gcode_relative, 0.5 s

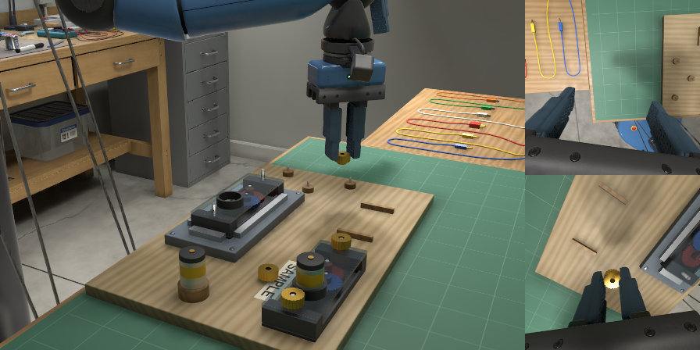R 549 -150 102, 1 0 -100, -94 -34 -1, 21. L 591 110 230, 19 -11 -98, -59 -80 -3, 94. Base. Camera 501 -938 370, -8 93 -37, 100 8 0

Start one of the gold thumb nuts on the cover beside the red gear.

T1 G91 G1 X-75.5 Y-4.5 Z19.5 A-0.1 B0.0 C46.2 S11.6
